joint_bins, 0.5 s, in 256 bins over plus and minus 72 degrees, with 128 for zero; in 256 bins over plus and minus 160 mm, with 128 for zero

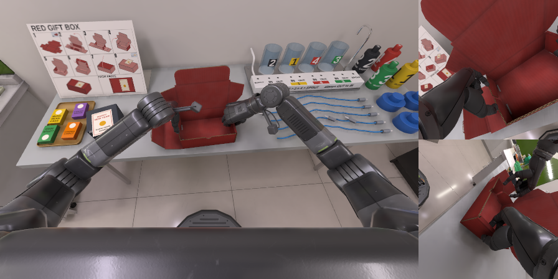R joints 39 30 -43 92 71 -70 -68, 478 -91 901, 31 4 -95, -15 99 0, 3, tips 17 36 124, 17 56 122, 6 51 67, -10 43 56, -22 42 51. L joints 37 31 -50 115 18 -93 61, 454 123 936, 0 -4 -100, -99 -12 1, 32, tips 15 -14 124, 16 -79 125, 6 -44 73, -10 -40 65, -21 -40 59. Torso joints 378. Base. Head 0 58. Camera 60 -1 1455, 53 0 -85, 0 -100 0

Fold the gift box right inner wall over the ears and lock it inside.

127 127 126 126 126 130 126 0 128 126 129 128 129 128 128 128 128 128 128 128 128 128 128 128 128 128 128 128 128 128 89 128 128 128 128 128 128 128 128 128 128 128 128 128 128 128 128 128 128 128 128 128
